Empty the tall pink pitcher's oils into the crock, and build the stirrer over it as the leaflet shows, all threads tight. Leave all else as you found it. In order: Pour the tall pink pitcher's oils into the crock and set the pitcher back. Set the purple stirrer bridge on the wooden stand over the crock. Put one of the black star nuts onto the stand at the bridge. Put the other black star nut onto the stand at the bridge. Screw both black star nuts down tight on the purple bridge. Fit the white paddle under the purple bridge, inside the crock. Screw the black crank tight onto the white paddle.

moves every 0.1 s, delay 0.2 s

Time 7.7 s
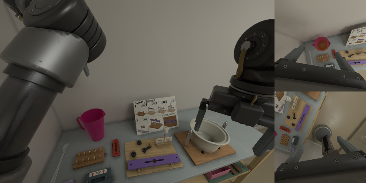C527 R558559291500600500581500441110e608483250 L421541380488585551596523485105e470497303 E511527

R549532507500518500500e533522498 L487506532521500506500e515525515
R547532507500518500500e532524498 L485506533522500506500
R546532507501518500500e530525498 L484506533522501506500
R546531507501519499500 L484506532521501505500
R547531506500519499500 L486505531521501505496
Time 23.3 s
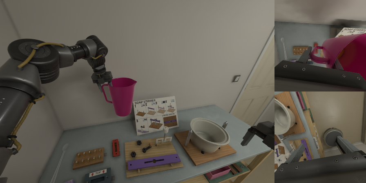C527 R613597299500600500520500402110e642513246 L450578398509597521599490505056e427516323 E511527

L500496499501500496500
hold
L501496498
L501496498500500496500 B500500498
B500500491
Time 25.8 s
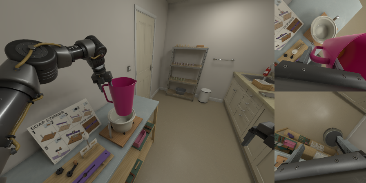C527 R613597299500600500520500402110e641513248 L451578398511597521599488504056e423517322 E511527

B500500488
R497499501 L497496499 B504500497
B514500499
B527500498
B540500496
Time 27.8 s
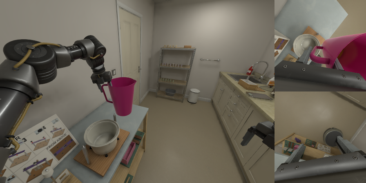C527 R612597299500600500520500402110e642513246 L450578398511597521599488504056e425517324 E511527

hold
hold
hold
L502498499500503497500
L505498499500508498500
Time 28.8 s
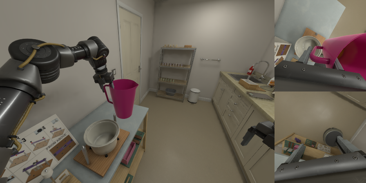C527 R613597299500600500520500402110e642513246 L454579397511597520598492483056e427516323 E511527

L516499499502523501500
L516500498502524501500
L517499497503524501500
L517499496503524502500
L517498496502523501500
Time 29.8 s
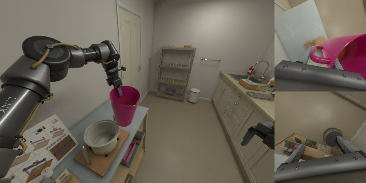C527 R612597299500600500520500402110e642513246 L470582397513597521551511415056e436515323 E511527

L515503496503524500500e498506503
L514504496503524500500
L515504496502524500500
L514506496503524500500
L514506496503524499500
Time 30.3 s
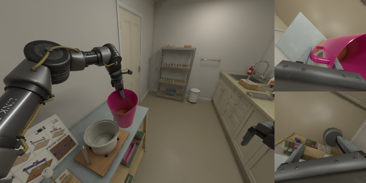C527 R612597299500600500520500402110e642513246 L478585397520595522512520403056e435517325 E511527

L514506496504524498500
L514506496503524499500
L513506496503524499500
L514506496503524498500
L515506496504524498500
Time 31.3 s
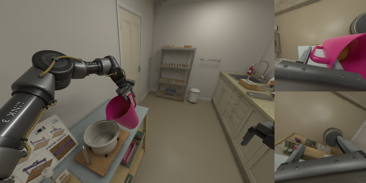C527 R612597299500600500520500402110e642513246 L493595396542590512438538431056e433524328 E511527

L513507495503524497500
L513505495503523497500
L511504496502520497500
L509503496502516498500
L505501497501511499500
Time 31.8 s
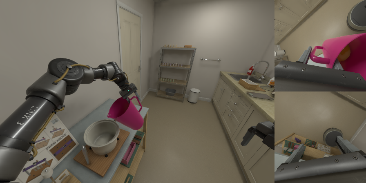C527 R612597299500600500520500402110e642513246 L500599394550587498419546464056e438530330 E511527

L503499497501507500500
L500497498501503500500
hold
hold
hold
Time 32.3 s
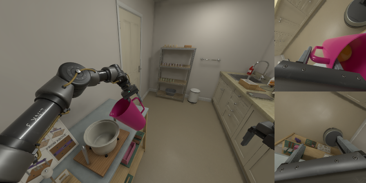C527 R612597299500600500520500402110e642513246 L502601394551586492416548477056e443534331 E511527

hold
hold
hold
L500495498
hold
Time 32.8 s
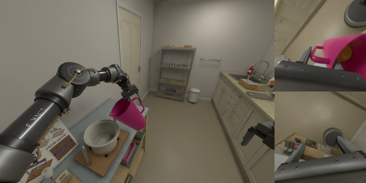C527 R612597299500600500520500402110e642513246 L502601394551585492416548477056e443534331 E511527

hold
hold
L495498497501501497500
L490499496502501493500
L484499495503500489500
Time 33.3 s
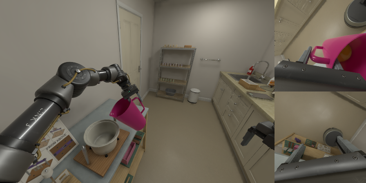C527 R612597299500600500520500402110e642513246 L502601393551585492416549477056e443534331 E511527

L480498494503500486500
L478498493504500485500
L479498493504500486500
L482496493503500488500
L484495493503500489500
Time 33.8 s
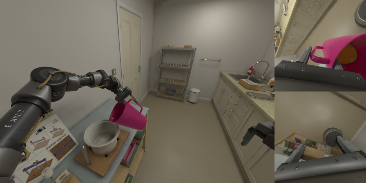C527 R613597299500600500520500402110e642513246 L495602392569572497429568481056e422538331 E511527

L485494494503500489500
L484495495503500490500
L484495495502500491500
L485494495503500491500
L486494495503501491500
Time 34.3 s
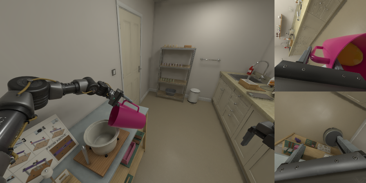C527 R612597299500600500520500402110e641513246 L488601389581559500442580484056e403545328 E511527

L487493495502501491500
L487493495502500491500
L487493495503500491500
L486493495503500492500
L486493495503500492500
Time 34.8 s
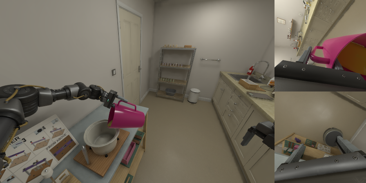C527 R612597299500600500520500402110e642513246 L480600388589546502455588487056e393551324 E511527

L487493495502500492500
L487493495502500492500
L486492495502500492500
L485493495503500492500
L484492495503500491500
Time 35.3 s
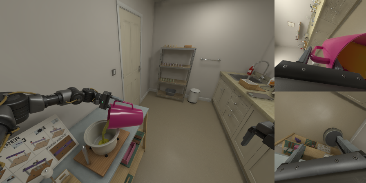C527 R613597299500600500520500402110e642513246 L475598386593536503465593490056e386556320 E511527

L483492494503500491500
L482491494503500491500
L481491494503500490500
L480492493503500489500
L478493493503500489500
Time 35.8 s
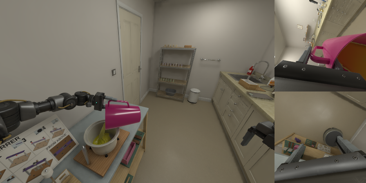C527 R613597299500600500520500402110e642513246 L466594384598521504480598495056e379562315 E511527

L477493493503500488500
L475493493503500487500
L473495492504499487500
L472495492504500486500
L471496491504500486500
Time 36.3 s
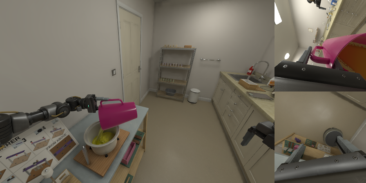C527 R612597299500600500520500402110e642513246 L454591381600500505500600500056e372572309 E511527

L471497492504500485500
L471498492504500485500
L473499492504500485500
L474501492504500485500
L477502493503500486500
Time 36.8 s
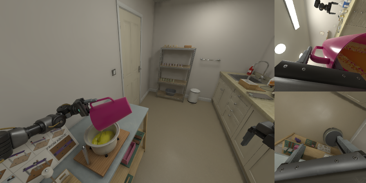C527 R613597299500600500520500402110e642513246 L440590377597476504524597506055e370587302 E511527

L482502495503500489500
L488501496502500492500
L495500498
hold
hold
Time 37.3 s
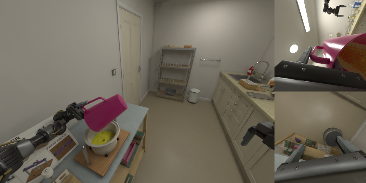C527 R613597299500600500520500402110e642513246 L430591374591459503540591511055e375602299 E511527

hold
hold
hold
hold
hold
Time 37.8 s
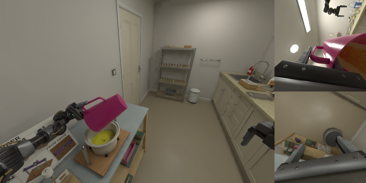C527 R612597299500600500520500402110e642513246 L430591374591459503540591511055e375603299 E511527

hold
hold
hold
hold
hold
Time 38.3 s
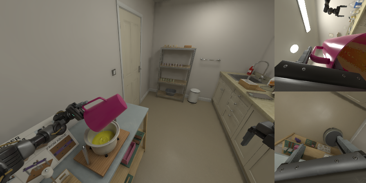C527 R612597299500600500520500402110e642513246 L430591374591459503540591511055e375603299 E511527

hold
hold
hold
hold
hold
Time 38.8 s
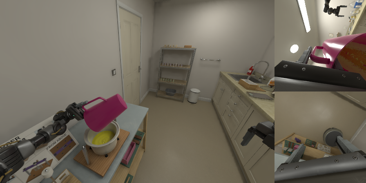C527 R612597299500600500520500402110e642513246 L430591374591459502541591511055e375603299 E511527

hold
hold
hold
hold
hold
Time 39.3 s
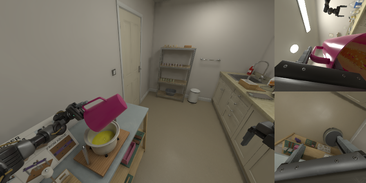C527 R612597299500600500520500402110e642513246 L430591374591459503541591511055e375603299 E511527

hold
hold
hold
hold
hold
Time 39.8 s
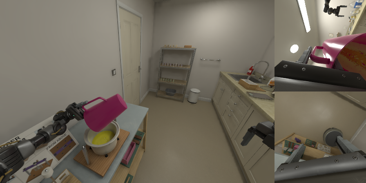C527 R612597299500600500520500402110e642513246 L430591374591459503541591511055e375603299 E511527

hold
hold
hold
hold
hold
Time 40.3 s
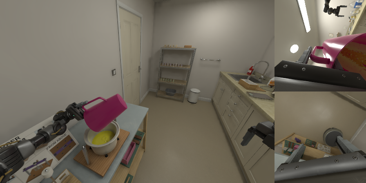C527 R612597299500600500520500402110e642513246 L430591374591459503541591511055e375603299 E511527

L500500500
hold
hold
hold
hold
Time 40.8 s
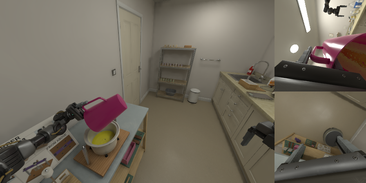C527 R612597299500600500520500402110e642513246 L430591374591459503541591511055e375603299 E511527

hold
hold
hold
hold
hold
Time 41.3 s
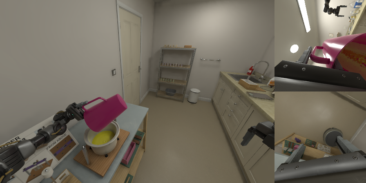C527 R612597299500600500520500402110e642513246 L430591374591459502541591511055e375603299 E511527

hold
hold
hold
hold
hold
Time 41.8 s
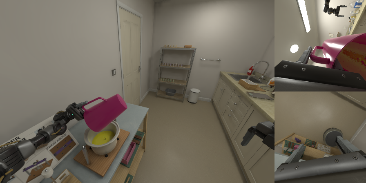C527 R612597299500600500520500402110e642513246 L430591374591459503541591511055e375603299 E511527

hold
hold
hold
hold
hold
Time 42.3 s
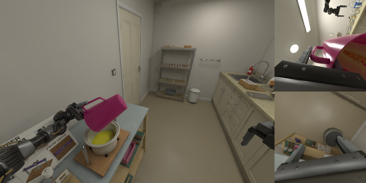C527 R612597299500600500520500402110e642513246 L430591374591459503541591511055e375603299 E511527

hold
hold
hold
L502498500
L507498501500500502500
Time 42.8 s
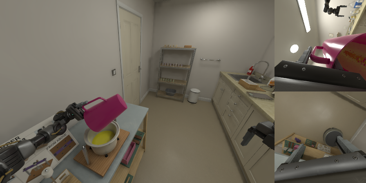C527 R612597299500600500520500402110e642513246 L430591374591459503541591511055e375603299 E511527

L515497503499500506500
L525496506497500512500
L533496508496500516500
L537498509495500518500
L539500509495500519500
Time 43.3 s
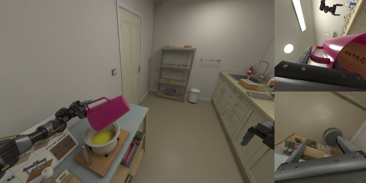C527 R613597299500600500520500402110e642513246 L435591376594467503533594509055e373596300 E511527

L539503510495500519500
L539505510495500519500
L540507510495500519500
L540508510495500519500
Re500501500 L539508510495500519500e525462523
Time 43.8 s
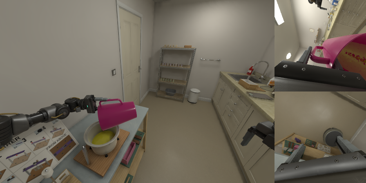C527 R613597299500600500520500402110e642513246 L456592382600503505497600499055e372573308 E511527

L539508509495500519500e530462524
L537507509496500519500e533465522
L536507509495500519500e536471521
L534507509495500519500
L534506508495500519500
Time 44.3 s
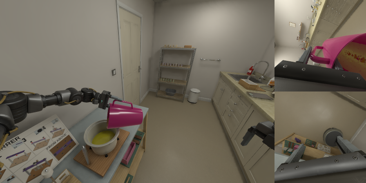C527 R612597299500600500520500402110e642513246 L475596386593537503463592490055e385555319 E511527

L532506508496500519500
L531505508496500519500
L529504507495500519500
L526503506495499519500
L521499503495500519500
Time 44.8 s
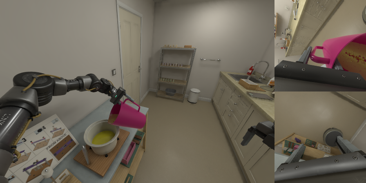C527 R612597299500600500520500402110e642513246 L491600391575566498435574483055e408541329 E511527

L515493499496500519500
L503480491496500518500
L492469483496500518500
L480463474495500518500e524462484
L474464468495500518500
